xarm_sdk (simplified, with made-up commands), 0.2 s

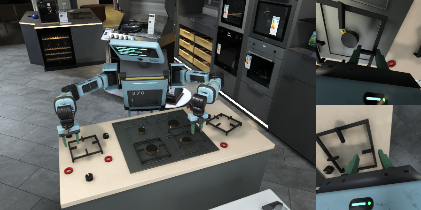R 612 -440 942, -1 0 -100, 35 -94 0, 56. L 576 290 953, 0 0 -100, -26 97 0, 40. Base. Camera 1756 -49 1812, -87 8 -49, 9 100 0
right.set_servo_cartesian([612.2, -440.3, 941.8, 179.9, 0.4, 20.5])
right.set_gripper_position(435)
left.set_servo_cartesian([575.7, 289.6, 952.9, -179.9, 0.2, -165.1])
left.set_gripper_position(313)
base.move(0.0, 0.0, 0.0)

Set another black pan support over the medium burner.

right.set_servo_cartesian([611.9, -440.2, 942.1, 179.9, 0.4, 20.5])
left.set_servo_cartesian([575.7, 289.8, 943.9, -179.1, 0.1, -165.1])
left.set_gripper_position(207)
base.move(0.0, 0.1, 0.0)
